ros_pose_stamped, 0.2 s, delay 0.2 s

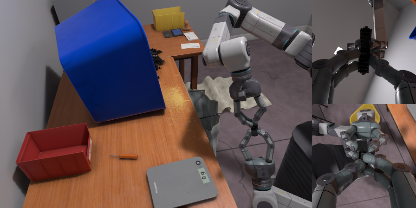R 457 -45 955, -19 41 -89, 86 -36 -35, 0, tips 0 -6 144, 12 6 145, -12 6 146. L 456 -15 926, 1 -59 81, 87 -40 -30, 12, tips 0 15 145, 12 -14 146, -12 -14 146. Camera 806 457 1512, -6 -76 -64, -99 15 -8
right_pose: {position: {x: 0.4569, y: -0.0448, z: 0.9545}, orientation: {x: -0.824, y: -0.517, z: -0.026, w: 0.230}}
right_gripper: {position: 0.0000}
right_thumb: {thumb_x: 0.0000, thumb_y: -0.0065, thumb_z: 0.1443}
right_index: {index_x: 0.0115, index_y: 0.0063, index_z: 0.1455}
right_middle: {middle_x: -0.0115, middle_y: 0.0060, middle_z: 0.1456}
left_pose: {position: {x: 0.4559, y: -0.0154, z: 0.9263}, orientation: {x: 0.153, y: 0.271, z: -0.822, w: 0.477}}
left_gripper: {position: 0.0118}
left_thumb: {thumb_x: 0.0000, thumb_y: 0.0149, thumb_z: 0.1448}
left_index: {index_x: 0.0115, index_y: -0.0140, index_z: 0.1460}
left_middle: {middle_x: -0.0115, middle_y: -0.0140, middle_z: 0.1460}

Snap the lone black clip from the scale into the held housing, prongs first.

right_pose: {position: {x: 0.4563, y: -0.0445, z: 0.9530}, orientation: {x: -0.825, y: -0.517, z: -0.026, w: 0.226}}
right_gripper: {position: 0.0105}
right_thumb: {thumb_x: 0.0000, thumb_y: -0.0160, thumb_z: 0.1448}
right_index: {index_x: 0.0115, index_y: 0.0158, index_z: 0.1459}
right_middle: {middle_x: -0.0115, middle_y: 0.0154, middle_z: 0.1461}
left_pose: {position: {x: 0.4558, y: -0.0154, z: 0.9265}, orientation: {x: 0.153, y: 0.271, z: -0.822, w: 0.477}}
left_gripper: {position: 0.0003}
left_thumb: {thumb_x: 0.0000, thumb_y: -0.0101, thumb_z: 0.1315}
left_index: {index_x: 0.0115, index_y: 0.0054, index_z: 0.1375}
left_middle: {middle_x: -0.0115, middle_y: 0.0055, middle_z: 0.1374}
